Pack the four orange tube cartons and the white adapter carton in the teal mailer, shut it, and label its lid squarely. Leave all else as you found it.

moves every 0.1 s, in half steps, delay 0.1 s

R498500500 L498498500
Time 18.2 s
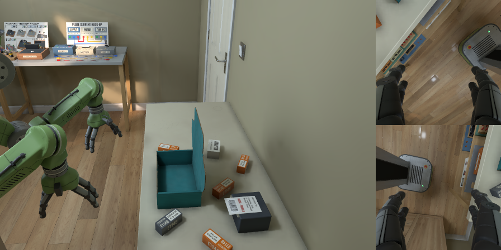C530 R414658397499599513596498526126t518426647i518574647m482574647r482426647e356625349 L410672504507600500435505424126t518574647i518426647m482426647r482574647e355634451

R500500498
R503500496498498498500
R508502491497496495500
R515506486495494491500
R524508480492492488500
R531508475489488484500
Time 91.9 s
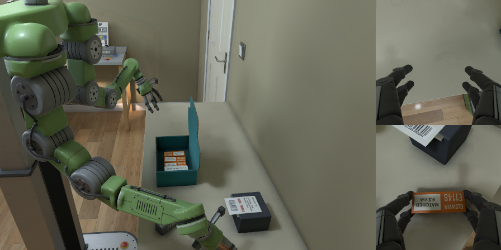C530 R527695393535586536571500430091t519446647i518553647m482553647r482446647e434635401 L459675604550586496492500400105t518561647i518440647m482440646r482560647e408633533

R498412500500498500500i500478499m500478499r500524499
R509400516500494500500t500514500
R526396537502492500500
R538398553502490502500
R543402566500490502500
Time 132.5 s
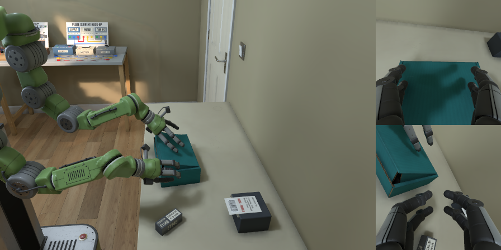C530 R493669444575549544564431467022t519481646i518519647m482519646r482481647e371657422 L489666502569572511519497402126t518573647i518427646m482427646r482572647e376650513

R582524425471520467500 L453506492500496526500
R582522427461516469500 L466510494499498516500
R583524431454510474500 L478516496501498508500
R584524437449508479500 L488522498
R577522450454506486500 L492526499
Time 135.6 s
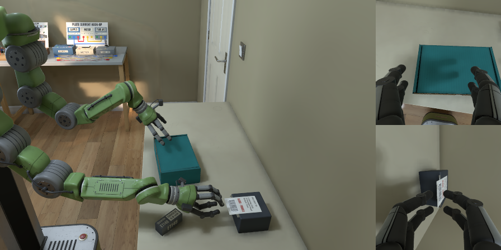C530 R529679419593534512534406504020t519482646i518518647m482518646r482482647e393653419 L476664512556582512522500402126t518573647i518427646m482427647r482573646e373648516

hold
hold
R508502501
R518504503
R522506504
R522506504
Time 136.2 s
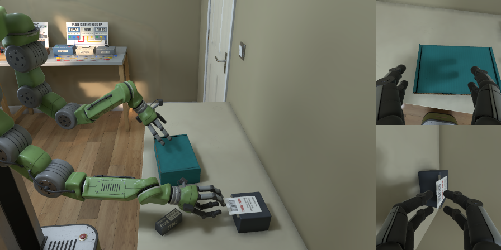C530 R531680420593534512533406504020t519482646i518518647m482518646r482482647e397651419 L476664512556582512522500402126t518573647i518427646m482427647r482573646e373648516

R522506504
R522506504
R520506503
R516506503
R511504504
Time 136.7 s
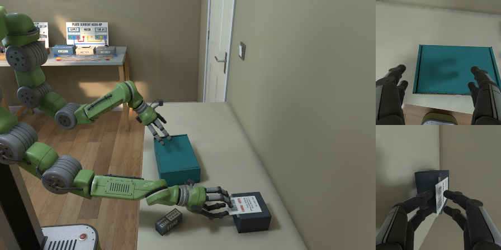C530 R537682420593534512533406504020t519482646i518518647m482518646r482482647e402648419 L476664512556582512522500402126t518573647i518427646m482427647r482573646e373648516

R508500503
hold
R498498500
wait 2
Rt500502500i500497500m500498500r500503500
Rt500504500i500494500m500495500r500505500
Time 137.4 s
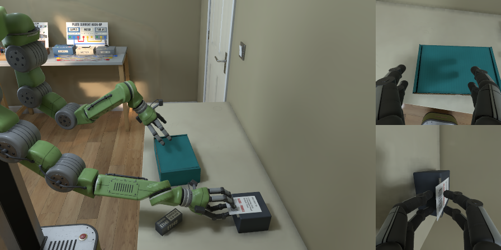C530 R539683421593534512534406504019t519483646i518517647m482518646r482482647e405646419 L476664512556582512522500402126t518573647i518427646m482427647r482573646e372648516

Rt500504500r500505500
Rt500504500i500494500m500495500r500505500
Rt500504500i500494500m500495500r500505500
Rt500504500i500494500m500495500r500505500
Rt500504500i500494500m500495500r500505500
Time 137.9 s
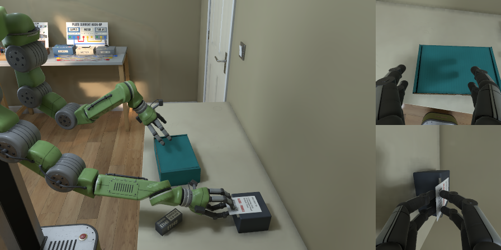C530 R539683421593534512534406504004t519489646i518509647m482510647r482490647e405646419 L476664512556582512522500402126t518573647i518427646m482427647r482573646e373648516

Rt500504500i500498499m500495500r500506500
Rt500504500i500499499m500495500
Rt500505500m500499500r500501499
Rt500503498i500491496m500493496r500507496
Rt500506496i500484493m500487493r500513493
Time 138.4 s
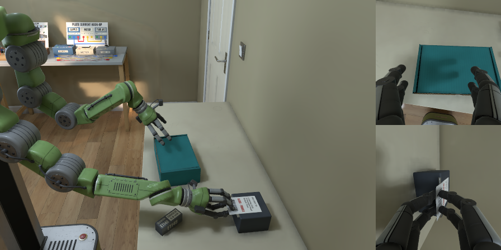C530 R539683421593534512534406504000t519493647i518508647m482508647r482493647e405646419 L476664512556582512522500402126t518573647i518427646m482427647r482573646e373648516

Rt500509494i500480490m500482490r500517491
Ri500482492m500484492
Ri500483492
hold
Rr500516492
hold
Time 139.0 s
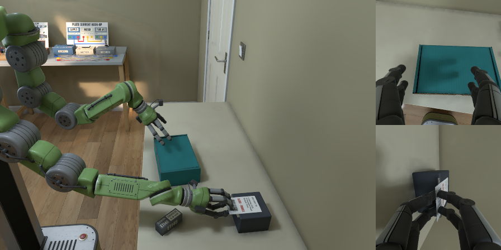C530 R540682421593534512533406504000t519493646i518506646m482506646r482494646e405646419 L476664512556582512522500402126t518573647i518427646m482427647r482573646e373648516

hold
R496488501
R496476501
R496466501
R494458501
R496450501
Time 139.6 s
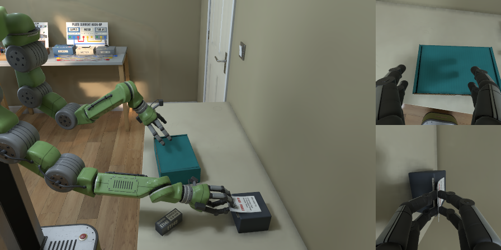C530 R539677421593534512534406504000t519494645i518505646m482506646r482495646e404646419 L476664512556582512522500402126t518573647i518427646m482427647r482573646e372648516

R496450501
R496446501
R494442499
R494434499
R492436501
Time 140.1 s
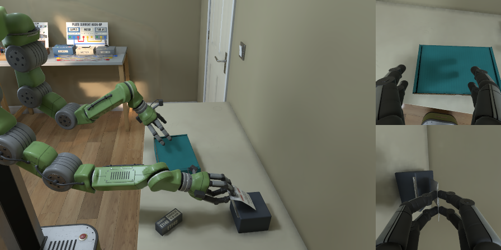C530 R538662421593534512534406504000t519494645i518505646m482506646r482495646e403645419 L476664512556582512522500402126t518573647i518427646m482427647r482573646e373648516

R494458501
R496484501
hold
hold
B501501500
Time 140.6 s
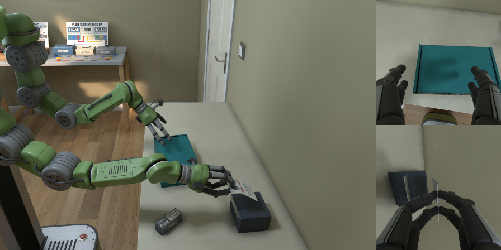C530 R538657421593534512534406504000t519494645i518505646m482506646r482495646e403644419 L476664512556582512522500402126t518573647i518427646m482427647r482573646e373648516

B507507500
B517517500
B524526500
B525528500
Re500502500 B519521500
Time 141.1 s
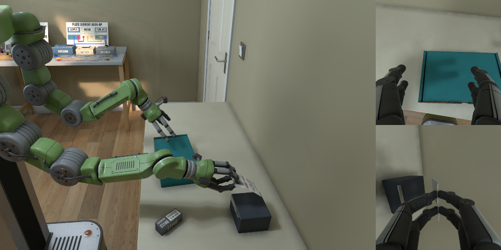C530 R546658431593534512534406504000t519494645i518505646m482506646r482495646e410644429 L484664522556582512522500402126t518573647i518427646m482427647r482573646e380648526

hold
Rr500514493
hold
hold
hold
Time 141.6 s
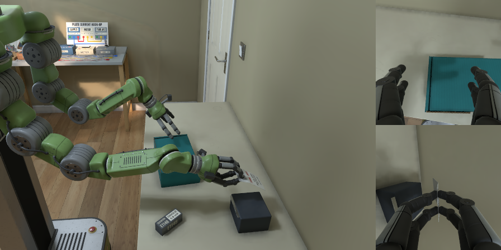C530 R546656431594533512533406503000t519494645i518505646m482506646r482495646e411645431 L484663522557581513521500402126t518573647i518427646m482427647r482573646e381648528

hold
hold
hold
hold
R493494495500500500500
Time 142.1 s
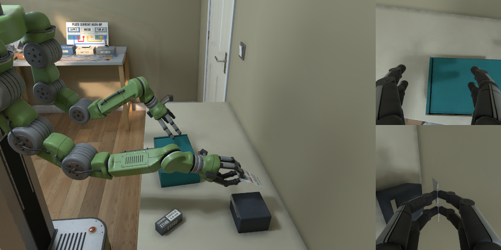C530 R547657433593534512534406504000t519494645i518505646m482506646r482495646e412645432 L485664525556582512522500402126t518573647i518427646m482427647r482573646e382648528

R496498499500500500500 Li500502500m500501500r500499500
R492498511 L509500506493506505500t500494500i500507500m500507500r500493500
R482496521 L520498512486516512500t500489500i500512500m500512500r500488500
R475494528 L520496514483518513500t500489500i500512500m500511500r500488500
R470494531500498500500 L510494510488514510500t500492500i500512500m500511500r500489500
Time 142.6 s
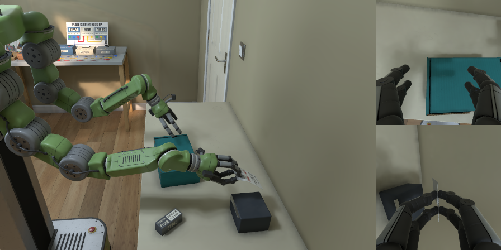C530 R544657436593534512534406504000t519494645i518505646m482506646r482495646e409646433 L488664525552586501514493401108t518562647i518439647m482438647r482561647e387645530

R466492535 L503494507493510507500t500494500i500512500m500511500r500488500
R461492536 L501496504495508507500t500495500i500512500m500511500r500488500
R457494539500498500500 L503496505495508507500t500494499i500512500m500511500r500488500
R456496545 L505498505495508507500t500493499i500512500m500511500r500488500
R451498550500498502500 L507498505493508507500t500492500i500512500m500511500r500488500
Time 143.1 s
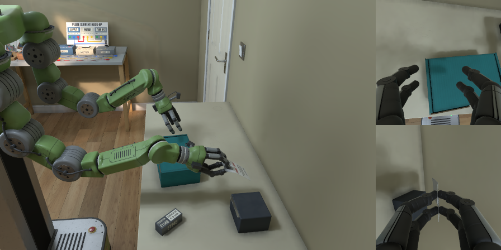C530 R535656445593534513534406505000t519494645i518505646m482506646r482495646e402650436 L489663526546588493507489401083t518553647i518455647m482453647r482546647e391642532

R445496558 L505498505493508507500t500491500i500512500m500511500r500488500
R443498559500496500500 L504496503495506507500t500491500i500512500m500512500r500488500
R441498559 L502496502497504508500t500491500i500512500m500512500r500488500
R442498557500498500500 L504498503497504508500t500490500i500506500m500512500r500493500
R443500559500498502500 L504500503497504508500t500488500i500505500m500506500r500495500
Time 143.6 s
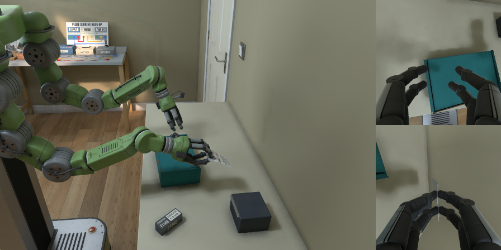C530 R519655461592535515535406505000t519494645i518505646m482506646r482495646e388655440 L491663527539591486502484401049t518538647i518473647m482472647r482527647e396638535

R443500559 L504498503497504508500t500488500i500504500m500505500r500496500
R444502557500496500500 L502498502497504508500t500494500i500502500m500503500
R444504557500496500500 L502496502495504507500t500490497i500518494m500518494r500482494
R443506559 L502498502495502507500t500497500i500501500m500501500r500499500
R441506559500498502500 L502498502497502508500t500493499i500508498m500507498r500493498
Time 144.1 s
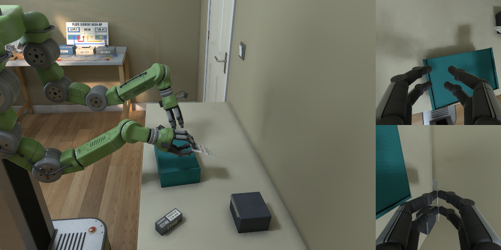C530 R504656476592536517535407507000t519494645i518505646m482506646r482495646e377658442 L492663528532593481500480402023t518523645i518484644m482485644r482515644e401634536

R442506557 L500500500497502508500t500500501i500493502m500493502r500508502
R446508554500498500500 L500498500497502506500m500495501
R448512552500496500500 L500500500497504506500i500494502
R453514549 L500498500497504506500i500497501
R458514544r500514494 L500498500497502506500
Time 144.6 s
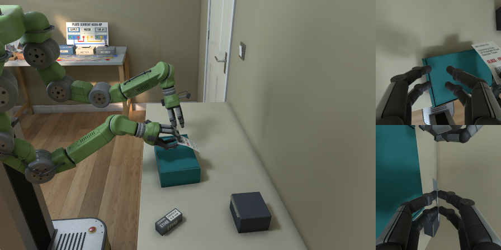C530 R492659489591537518536407508000t519494645i518505646m482506646r482495646e371659442 L492663528526594478498478403029t518523646i518478646m482478646r482522646e403631537

R461514538500498500500 L500498502497502506500
R466514533 L500500502497502506500
R478508521 L498500500497502504500
R490504509 L498498500
R496500501502498502500
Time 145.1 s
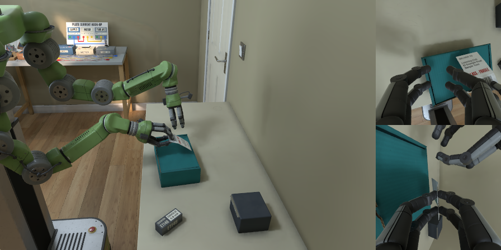C530 R484662498591537519536407508000t519494645i518505646m482506646r482495646e367660441 L493663528521595475498475403030t518523646i518477647m482478646r482523646e406628538

hold
R498498498500500500500
hold
hold
R496510499500500502500 L501500480505492507500
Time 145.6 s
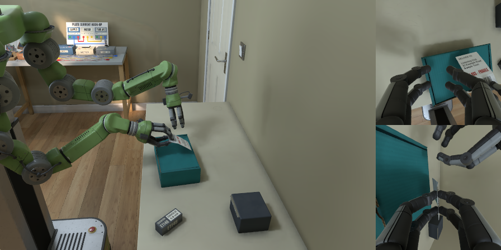C530 R484662497591537519536407508000t519494645i518505646m482506646r482495646e367660441 L493663528521594475498475403030t518523646i518477647m482478646r482523646e406628538

R494520499 L503502460512486512500
R494526499499500504500 L504502452514484515500
R492524497499500506500 L502506456514486515500
R488522498498500510500 L501508462512488512500
R484522497498500512500 L500510465512490512500
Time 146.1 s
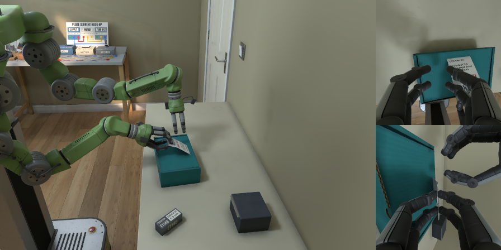C530 R482668497589542519541409509000t519494645i518505646m482506646r482495646e366660440 L494665518511599488512486402030t518523646i518477647m482478646r482523646e412622530

R484518497498500514500 L499510467510492510500
R484518497497500516500 L499514467510492510500
R488514498497500520500 L497520469510494510500
R492512499494500521500 L497522471509496508500
R496508499494500523500 L496524477507496505500
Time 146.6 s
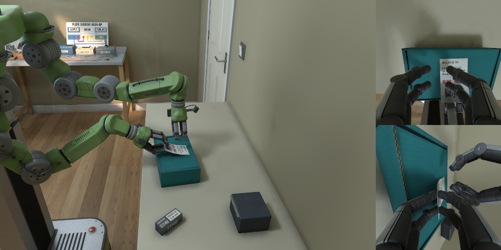C530 R479673497582554518553416511000t519494645i518505646m482506646r482495646e367659441 L494669511503600497519496402030t518523646i518477647m482478646r482523646e416618524

R496506501496500524500 L494524485505496505500
R498504502497500520500 L493522493e503510492
R500502500497500516500 L494522497502500500500e498516498
R500502500498500514500 L494518499e496514499
R498500500498500510500 L496516499e498508500
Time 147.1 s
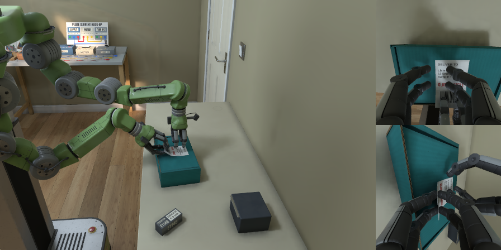C530 R479675496571569515568428514000t519494645i518505646m482506646r482495646e374656445 L493676508500600500521500402030t518523646i518477647m482478646r482523646e417620521

R498502502 L496514501e498506502
L498510502e500506502
L498506502
R500498500 L498508502
R500498500 Lr500501501
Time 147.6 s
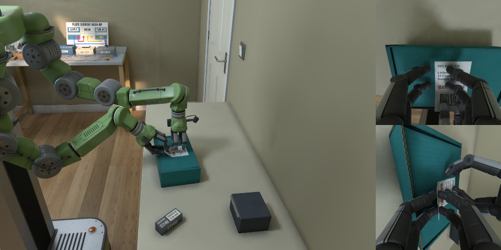C530 R479676497569570515569429514000t519494645i518505646m482506646r482495646e375656446 L493678508500600500521500402030t518523646i518477646m482478646r482522646e417621521

hold
Lt500500501
Lr500501501
Rt500507497i500487494m500488495r500510496 L496508501
Rt500502499i500496498m500496498r500504499 L496510501t501501501i500499500
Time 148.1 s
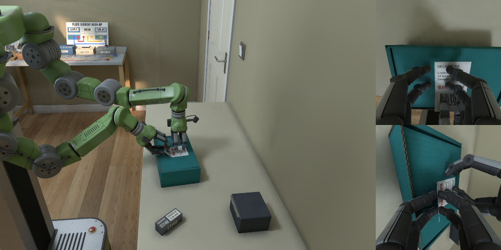C530 R479676497569571515569429514000t519494645i518505646m482506646r482494646e375656446 L493678508501600500521500402029t518522646i518477646m482478646r482522646e417621521

Rt500499500i500501500m500501500r500499500 L496512501
R496496499t500499500m500501500r500499500 Lr500502501
R498494500t500498500i500502500m500502500r500498500
R498492500t500498500i500503500m500503500r500498500 Lt500502500
Rt500495499i500508500m500507500r500493499 Lt500503501i500500501
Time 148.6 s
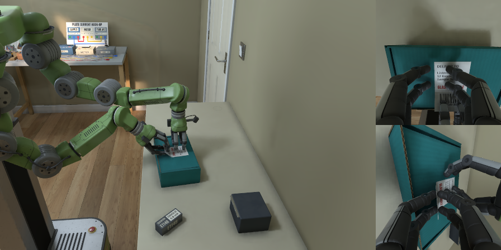C530 R479676497569570515569429514001t519490646i518507646m482508646r482491647e375656446 L493678507501600500521499402029t519522646i518477646m482478646r482522646e417621521

R496494499t500489499i500511500m500510500r500488498 Lr500503501
Rt500489499i500510500r500489498
R492494499t500492499m500506500r500492498 Lt500503501
Rt500495500
R488494498t500502500i500494499m500495499r500505499 Lr500503501
